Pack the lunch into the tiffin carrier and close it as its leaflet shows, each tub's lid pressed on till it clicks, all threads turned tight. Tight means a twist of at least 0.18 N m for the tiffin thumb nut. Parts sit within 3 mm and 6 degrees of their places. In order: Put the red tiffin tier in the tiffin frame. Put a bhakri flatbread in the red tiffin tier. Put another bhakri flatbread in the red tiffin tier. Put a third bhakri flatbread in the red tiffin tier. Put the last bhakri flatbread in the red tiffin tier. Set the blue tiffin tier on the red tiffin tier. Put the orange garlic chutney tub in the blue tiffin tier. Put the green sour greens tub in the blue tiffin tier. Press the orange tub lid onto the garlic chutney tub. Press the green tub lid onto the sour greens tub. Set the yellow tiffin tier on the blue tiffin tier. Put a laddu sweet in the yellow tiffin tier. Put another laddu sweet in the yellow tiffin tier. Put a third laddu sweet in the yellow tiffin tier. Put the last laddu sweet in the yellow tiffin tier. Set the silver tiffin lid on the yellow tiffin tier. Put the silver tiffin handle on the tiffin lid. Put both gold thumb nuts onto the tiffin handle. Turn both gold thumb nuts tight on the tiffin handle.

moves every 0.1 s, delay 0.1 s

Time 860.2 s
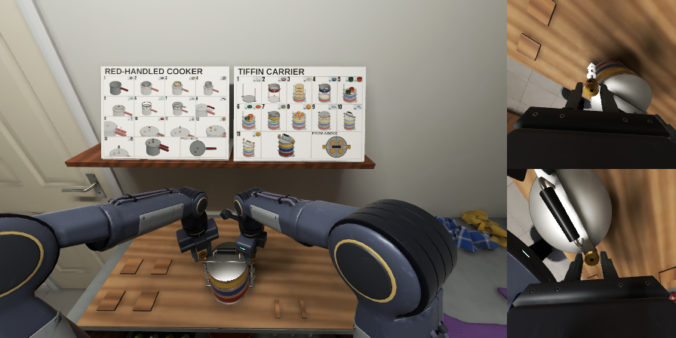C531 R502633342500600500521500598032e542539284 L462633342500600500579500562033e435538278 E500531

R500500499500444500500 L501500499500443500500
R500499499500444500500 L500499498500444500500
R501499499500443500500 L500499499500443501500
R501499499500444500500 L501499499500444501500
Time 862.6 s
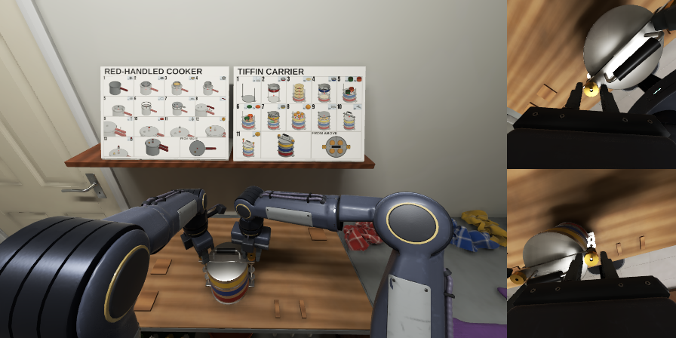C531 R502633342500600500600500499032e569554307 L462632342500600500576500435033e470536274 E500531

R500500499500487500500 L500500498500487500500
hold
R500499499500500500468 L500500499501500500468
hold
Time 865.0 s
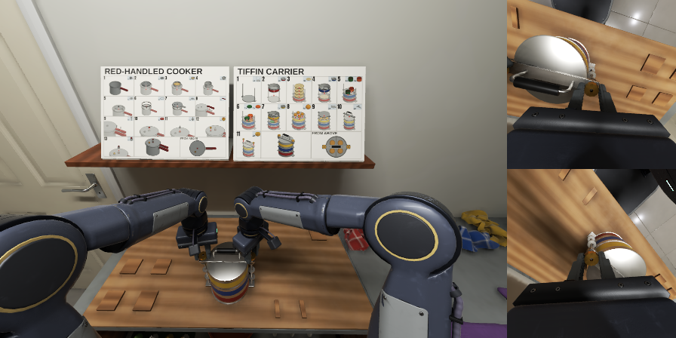C531 R502633342500600500421500439026e556543294 L462633342500600500400500504026e444536276 E500531

R500500499500556500500 L500499499500556500500
R500500500500555500500 L500499499500555500500
R500500500500555500500 L500499499500555500500e496501503
R500500499500556500500 L500499499500556500500
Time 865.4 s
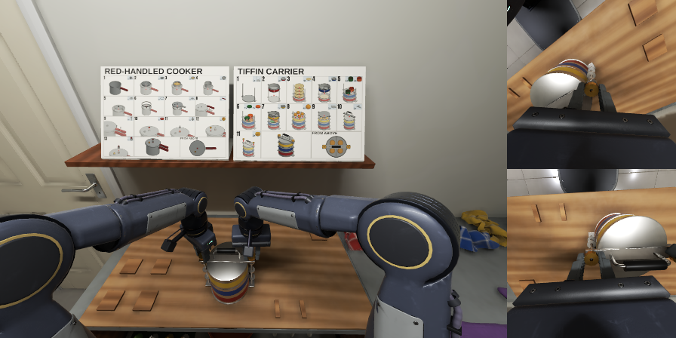C531 R502633342500600500401500516026e551541291 L462633342500600500435500576026e440537277 E500531

R500500499500556500500 L500499499500556500500
R500500499500556500500 L500499499500556500500
R500500499500557500500 L500499499500557500500
R500500499500557500500 L500499499500557500500
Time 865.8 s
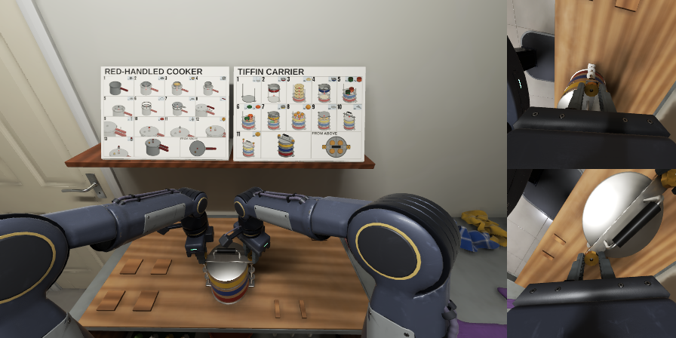C531 R502633342500600500444500583026e546540287 L462633342500600500510500599026e437538277 E500531

R500500499500556500500 L500499499500556500500
R500500499500556500500 L500499499500556500500
R500500499500552500500 L500499499500553500500
R500500499500534500500 L500499499500535500500
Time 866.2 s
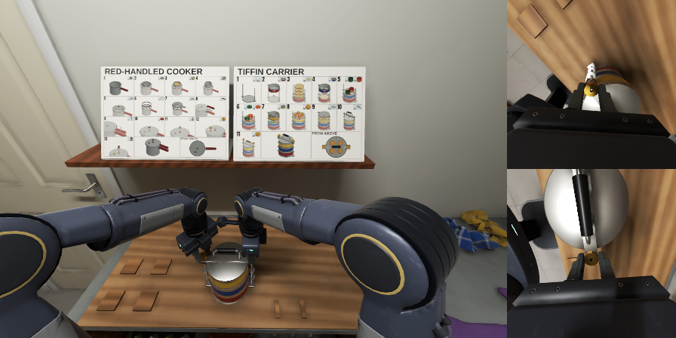C531 R502633342500600500523500597026e540539283 L462633342500600500580500560026e434539278 E500531

R500500499500512500500
hold
L500499499500500500500
R500500499500500500500
hold
R500500499500500500510 L500499499500500500510
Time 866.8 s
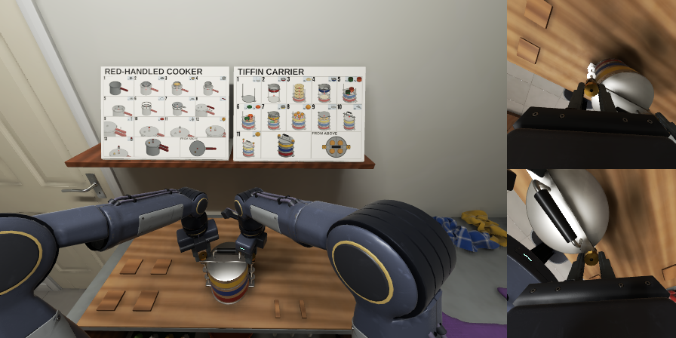C531 R502633342500600500541500591026e540539283 L462633342500600500590500543026e434539278 E500531

R500500499500500500506 L500499499500500500506
hold
hold
hold
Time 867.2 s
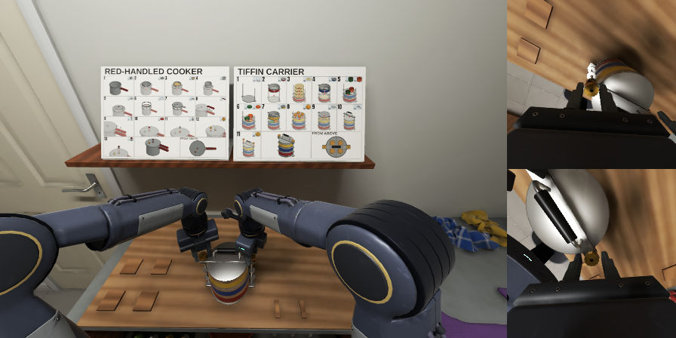C531 R502633342500600500541500591033e540539283 L462633342500600500590500543032e434539278 E500531

hold
R501499499500496500500 L501500499500496500500
R501499499500477500500 L501500499500477500500
R501499499500457500500 L501500499500457500500
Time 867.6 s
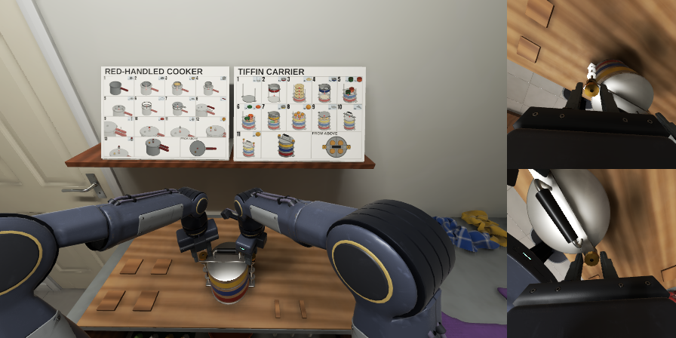C531 R502633342500600500529500596032e541539284 L462633342500600500584500554032e434539278 E500531

R501500499500446500500 L501499499500446500500
R501500499500444500500 L501499498500444501500
R501499499500444500500 L501499498500444501500e511497498
R500499499500444500500 L501499499500443500500
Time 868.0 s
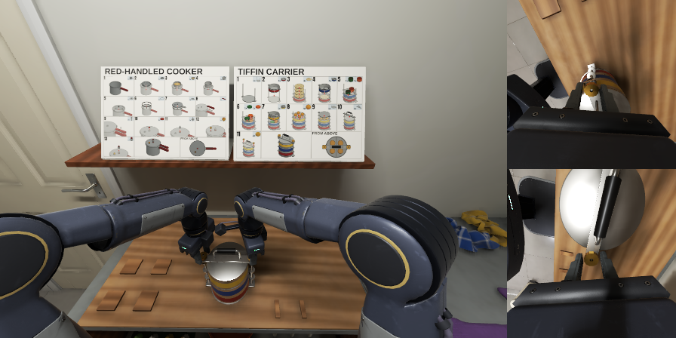C531 R502633342500600500451500587032e546540287 L462633342500600500519500598032e437538277 E500531

R500499499500445500500 L500499499500444500500
R500499499500444500500 L500500499500444500500
R501500499500444500500 L501500499500445500500
R501500499500443500500 L501499499500444501500
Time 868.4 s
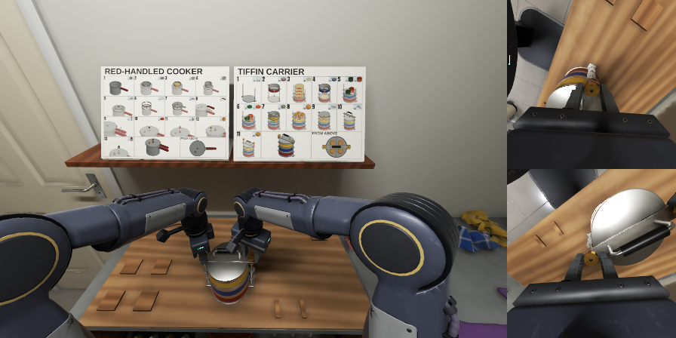C531 R502633342500600500403500525032e551541291 L462633342500600500442501581032e440537277 E500531

R501500499500443500500 L500499499500443501500
R500499499500444500500 L500499499500443500500
R500499499500444500500 L500500499500443500500e513498498
R500499499500443500500 L501499499500443500500
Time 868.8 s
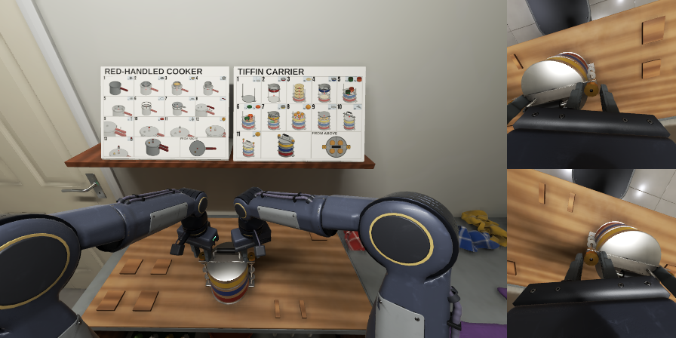C531 R502633342500600500416500446032e556543294 L462633342500600500401500512032e445536276 E500531

R501500499500444500500 L501499499500444500500
R501500499500443500500 L500499499500444500500
R500500499500444500500 L500500499500444500500
R500499499500444500500e512509512 L500500499500443500500
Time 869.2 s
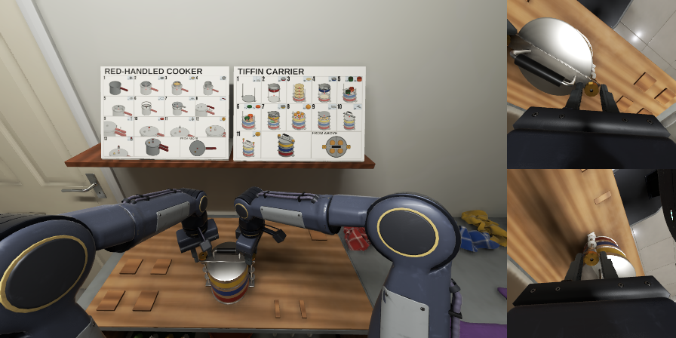C531 R502633342500600500482500402032e560546298 L462633342500600500423500436032e450535275 E500531

R500499499500444500500 L500499499500443500500
R500500499500443500500 L500499499500443500500e520499498
R500500499500443500500 L501499499500444501500
R501499499500444500500 L501499499500445501500
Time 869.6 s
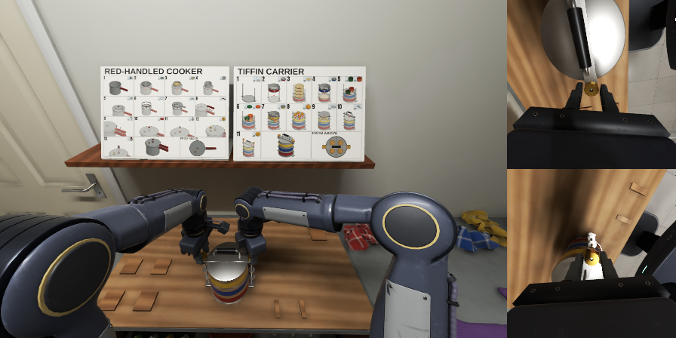C531 R502633342500600500560500420032e565550303 L462633342500600500494500400032e457535274 E500531

R501499499500444500500 L500499499500444500500
R500500499500445500500 L500500499501444500500
R500500499500445500500 L500500499500445500500
R500499499500447501500 L500499499500447500500
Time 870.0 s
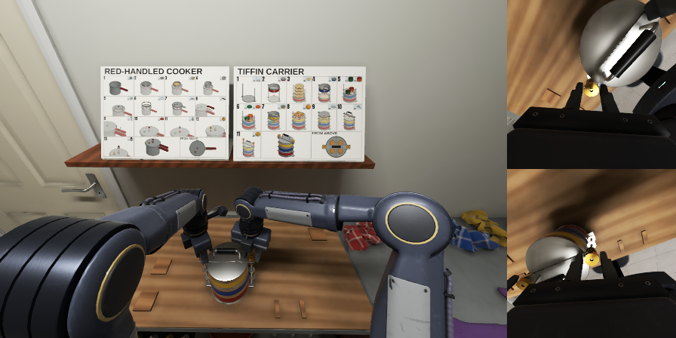C531 R502633342500600500599500488032e568553307 L462633342500600500569500428032e467536274 E500531

R500499499500466501500 L500499499500466500500
hold
R499500498501498500500
R500500499501500500468 L499500499500500500468
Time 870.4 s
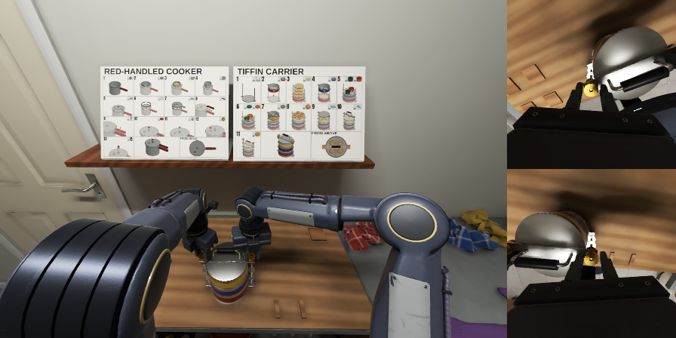C531 R502633342500600500598500519032e570555308 L462633342500600500587500451032e471537274 E500531

R500499499
hold
R500499499
L500499499
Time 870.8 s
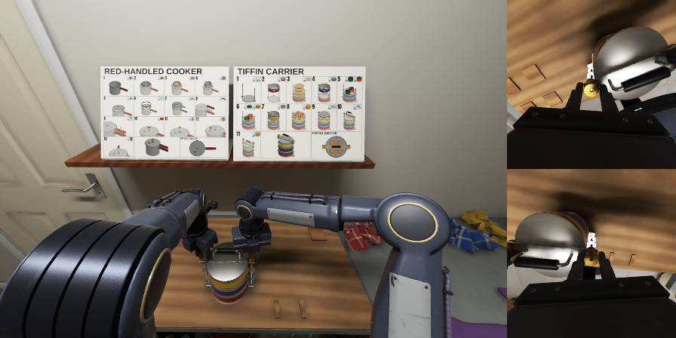C531 R502633342500600500598500519026e570555308 L462633342500600500588500452026e471537274 E500531

hold
R500499499500504500500 L500499499500504500500
R500499499500521500500 L500499499500522500500
R500499499500541500500 L500499499500541500500
